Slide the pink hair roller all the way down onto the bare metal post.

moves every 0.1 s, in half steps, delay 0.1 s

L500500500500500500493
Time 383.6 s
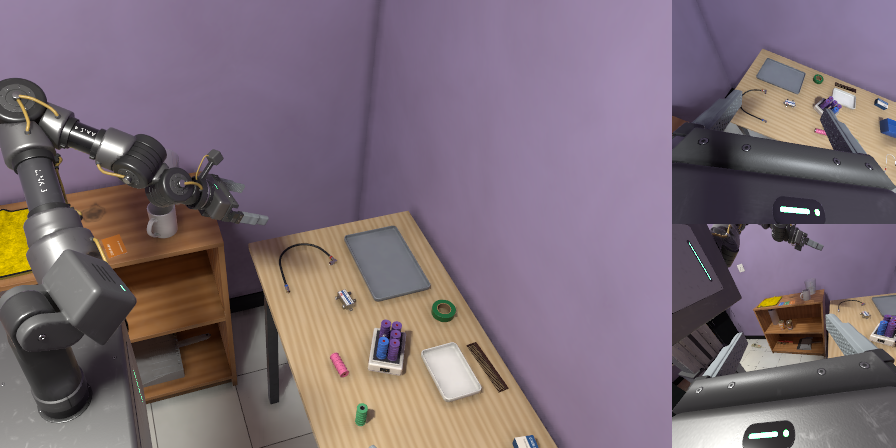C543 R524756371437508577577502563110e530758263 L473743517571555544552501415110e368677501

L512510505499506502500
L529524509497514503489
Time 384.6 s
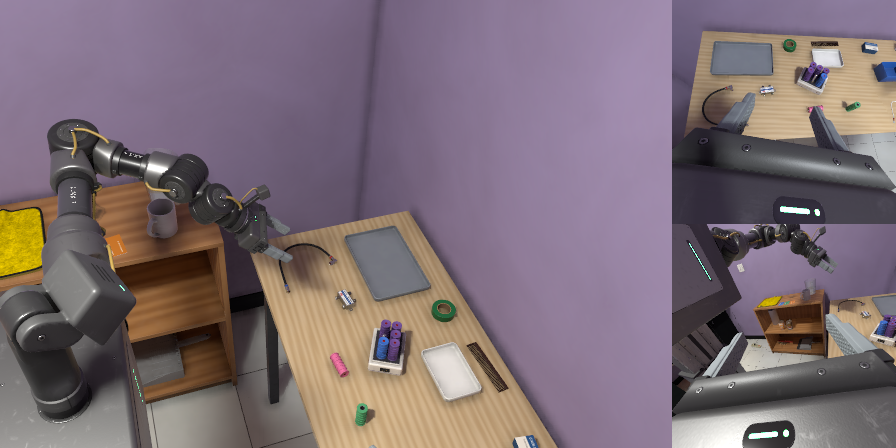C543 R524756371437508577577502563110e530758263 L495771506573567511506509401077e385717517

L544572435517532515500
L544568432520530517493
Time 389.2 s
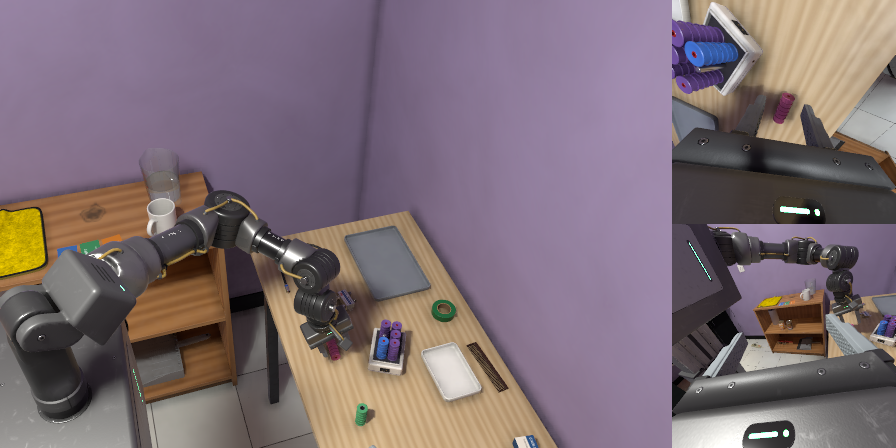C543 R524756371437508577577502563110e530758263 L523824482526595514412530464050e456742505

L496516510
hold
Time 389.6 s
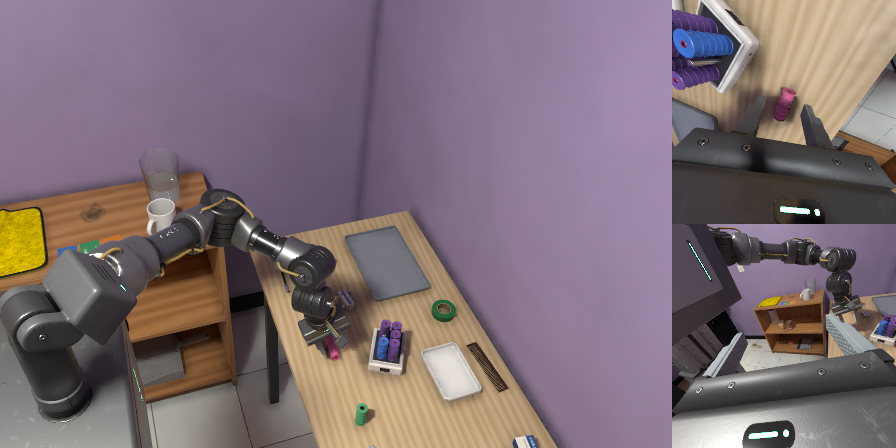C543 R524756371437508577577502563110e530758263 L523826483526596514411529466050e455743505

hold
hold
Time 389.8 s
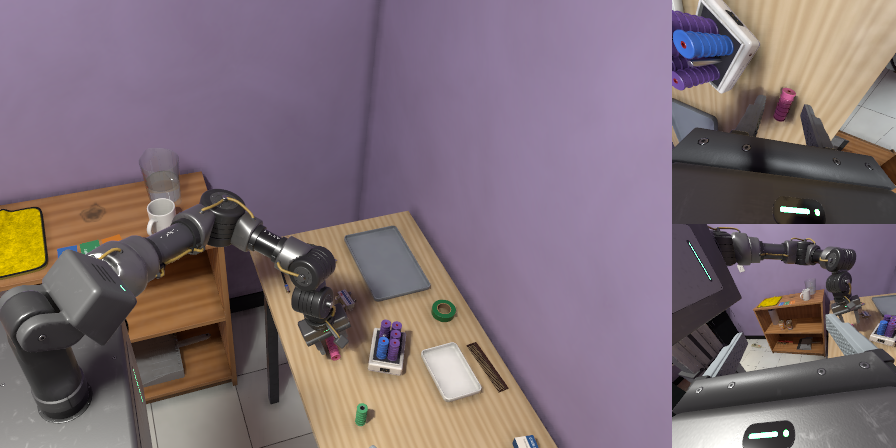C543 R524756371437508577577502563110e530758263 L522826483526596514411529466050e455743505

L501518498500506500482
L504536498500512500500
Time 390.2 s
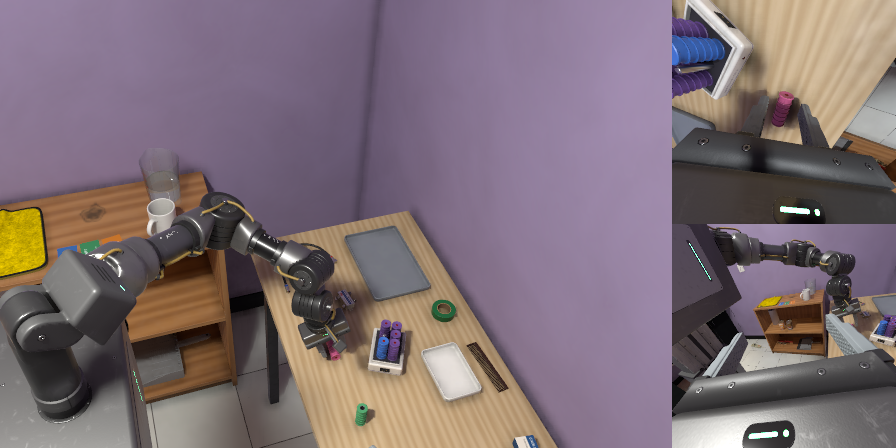C543 R524756371437508577577502563110e530758263 L523832483527596512409529472032e455746505

L504536501500506500500
L504524501
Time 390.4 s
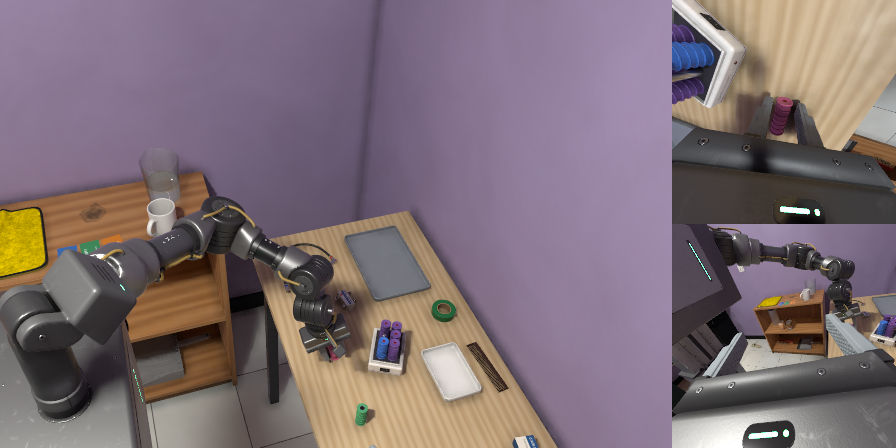C543 R524756371437508577577502563110e530758263 L524836483527596512408529474032e455748504

L504514501
L502508501
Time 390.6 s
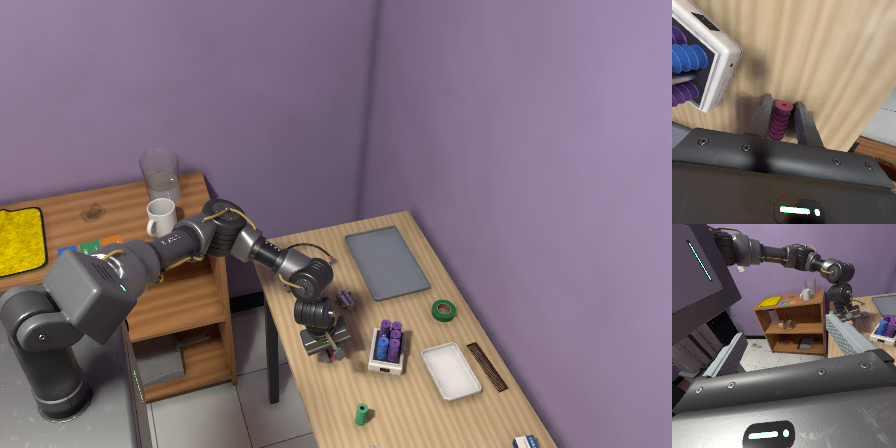C543 R524756371437508577577502563110e530758263 L524838484527596512408529474032e455749503

hold
L500502500
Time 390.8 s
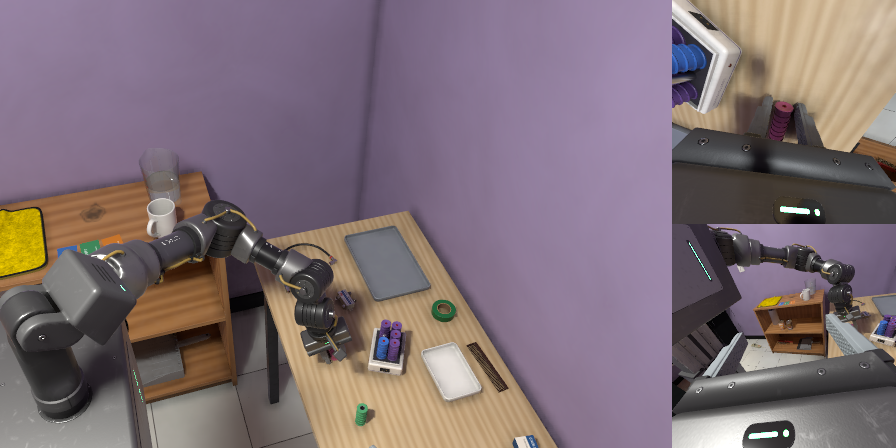C543 R524756371437508577577502563110e530758263 L524839484527596512408529474032e455749503

L500500500500500500468
hold
hold
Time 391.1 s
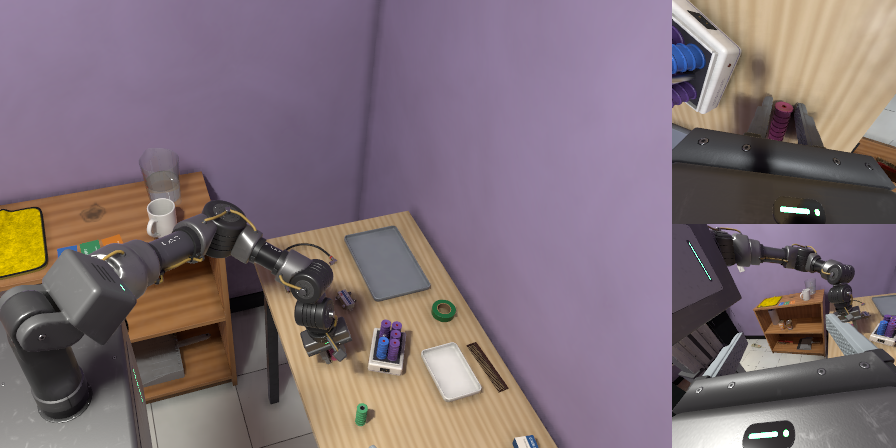C543 R524756371437508577577502563110e530758263 L524839484527596512408529474032e455749503

hold
hold
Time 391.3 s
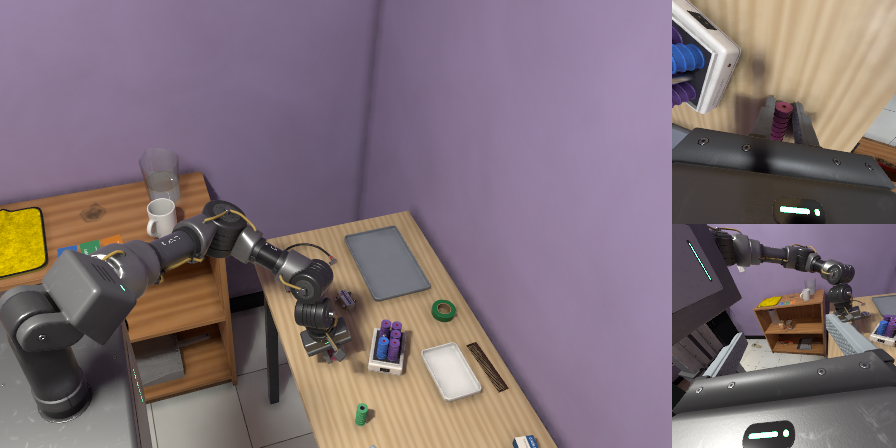C543 R524756371437508577577502563110e530758263 L524839484527596512408529474024e455749503

hold
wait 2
L501476498494498495500
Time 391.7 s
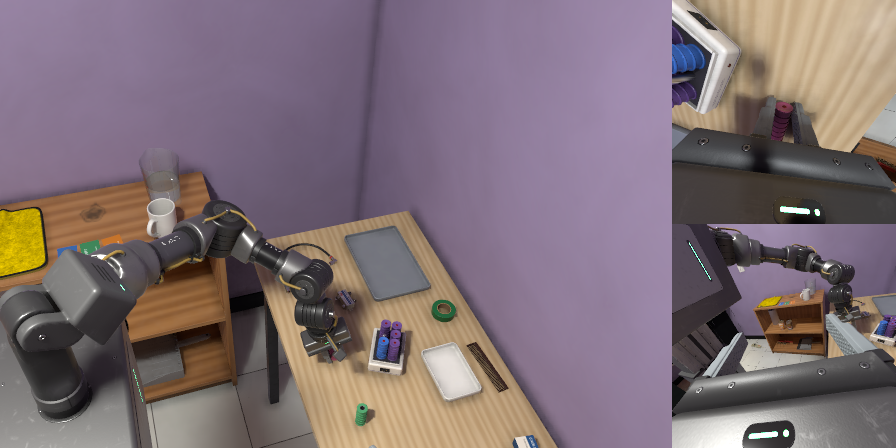C543 R524756371437508577577502563110e530758263 L524839484527596512408529474024e455749503

L504454498488494489500
L508438499479490484500
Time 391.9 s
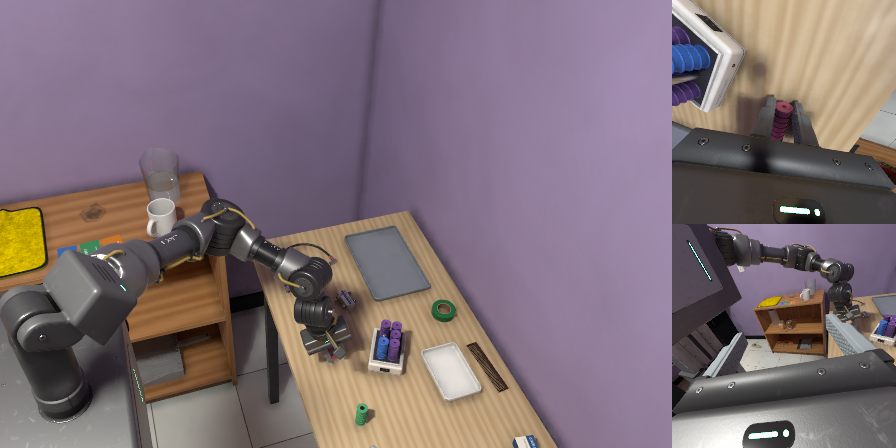C543 R524756371437508577577502563110e530758263 L525834483530595508410531471024e453747505

L513438498473488482500
L515440498469486478500
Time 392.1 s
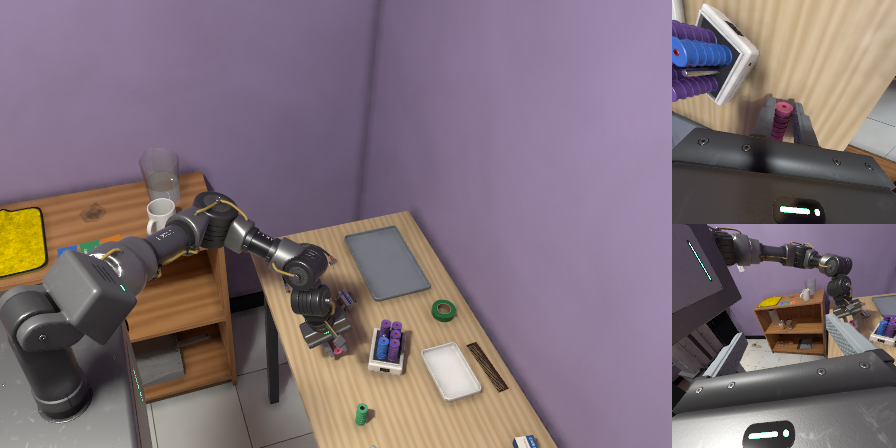C543 R524756371437508577577502563110e530758263 L526828483536593501413534464024e448745508

L518444497470486476500
L520450499470486476500
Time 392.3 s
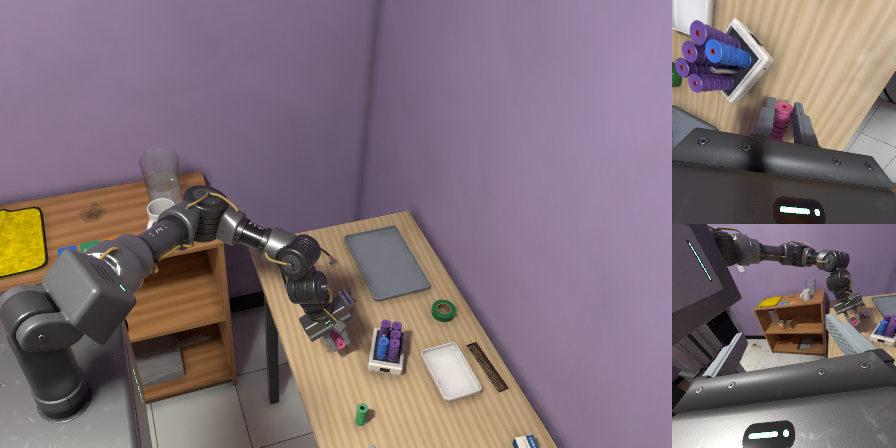C543 R524756371437508577577502563110e530758263 L528822483543590494418537456024e443744511

L521454500470486476500
L521458500469486475500
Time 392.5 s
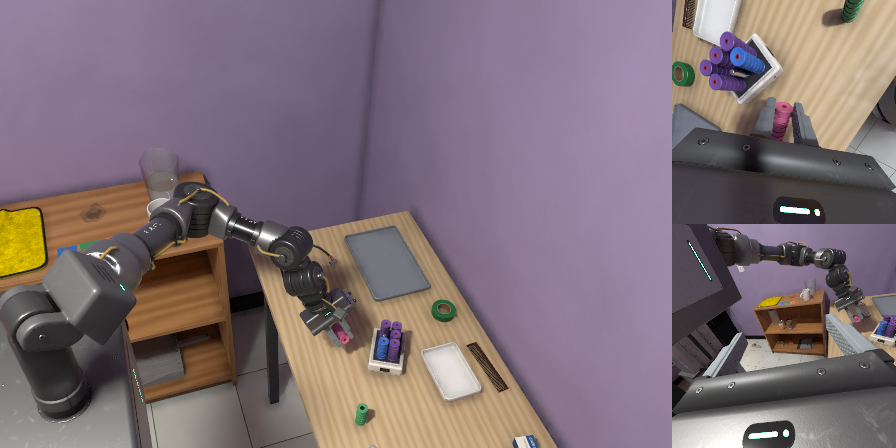C543 R524756371437508577577502563110e530758263 L530817483551585487423538448024e438744513

L520460502469486475500
L521462503469486475500
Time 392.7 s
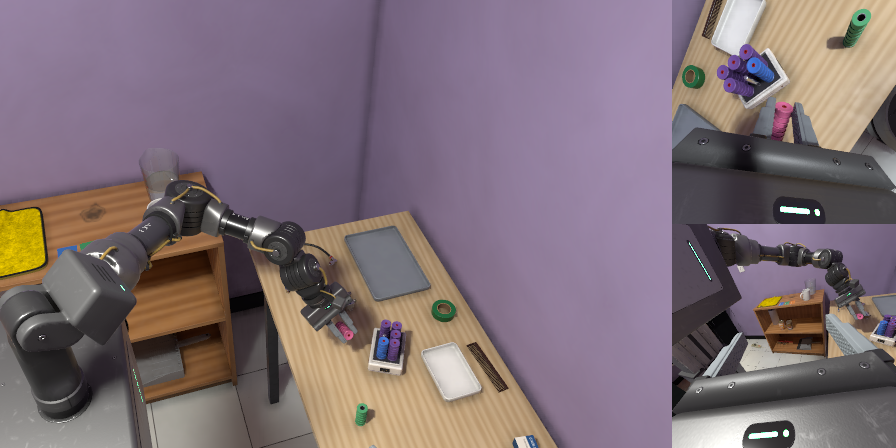C543 R524756371437508577577502563110e530758263 L532813483559578480430538440024e433744514

L521464503470486476500
L523466501470486476500
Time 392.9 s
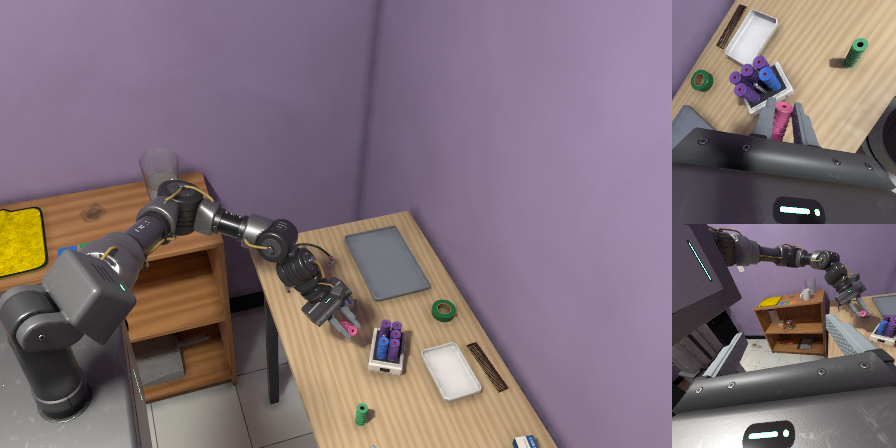C543 R524756371437508577577502563110e530758263 L534809483566571475436537433024e429745514

L523468504469486475500
L523472504469486475500
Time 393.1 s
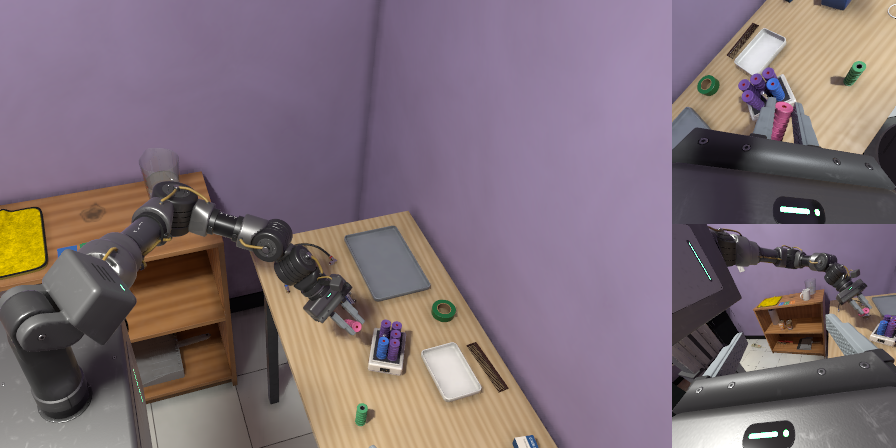C543 R524756371437508577577502563110e530758263 L537806484573562472442534426024e426747514

L523474504470486476500
L523478504470486476500
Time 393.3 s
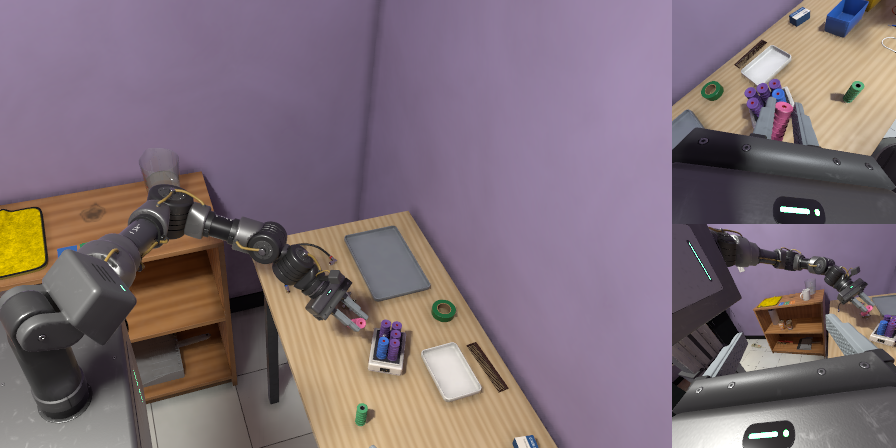C543 R524756371437508577577502563110e530758263 L539803484579553469449530419024e424750514

L524480506470486476500
L523482507470484474500
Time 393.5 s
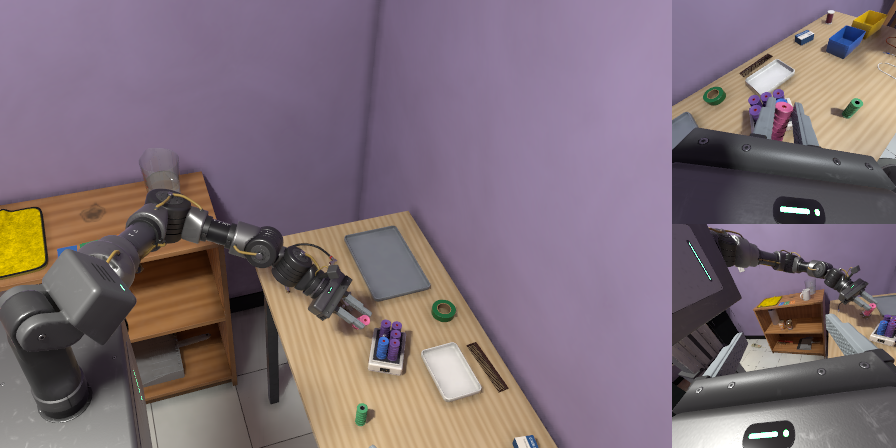C543 R524756371437508577577502563110e530758263 L542801485585542468455525414024e423753513

L523484507469484475500
L525490508470484476500
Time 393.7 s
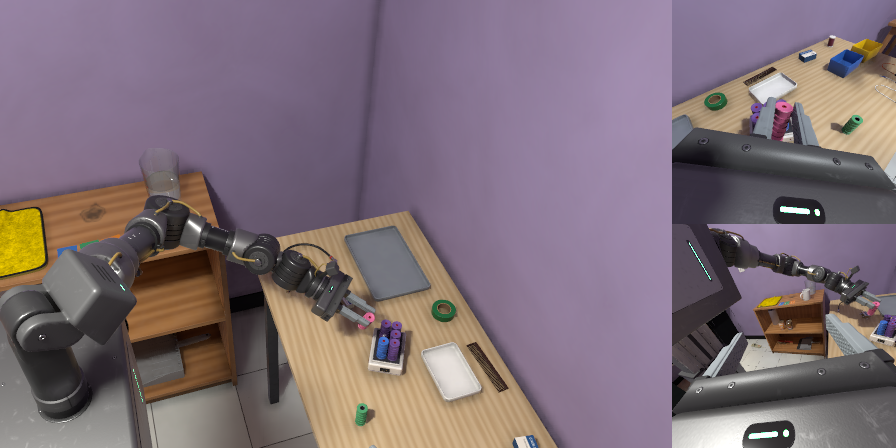C543 R524756371437508577577502563110e530758263 L544799485590531469462519409024e422757511

L525494508470486476500
L523500507472486478500
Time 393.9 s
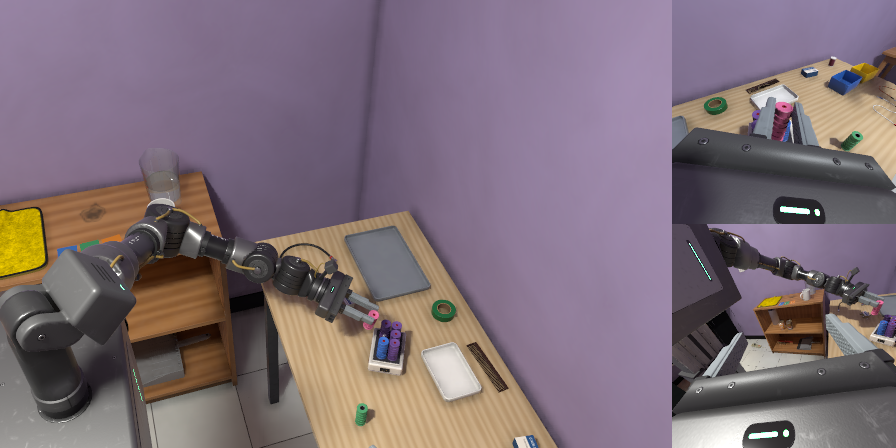C543 R524756371437508577577502563110e530758263 L547799486593521471468512406024e422762509

L522504509475488480500
L520508507480490483500
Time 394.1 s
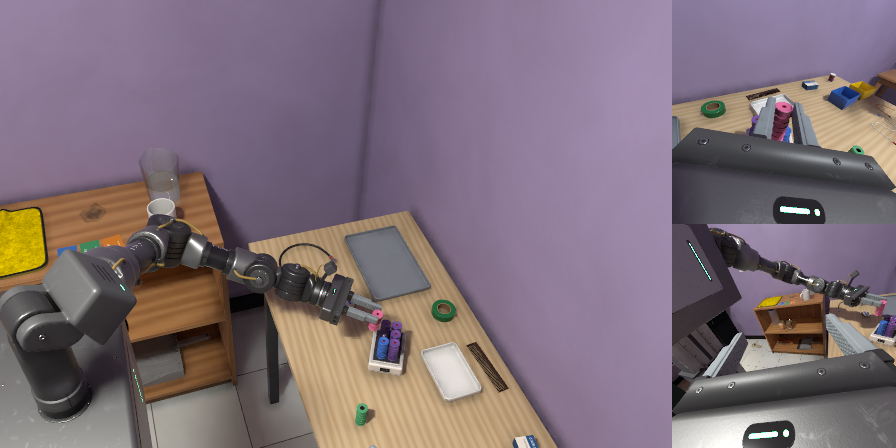C543 R524756371437508577577502563110e530758263 L549799487596511473473505404024e423767506

L516512506486492488500
L510510504
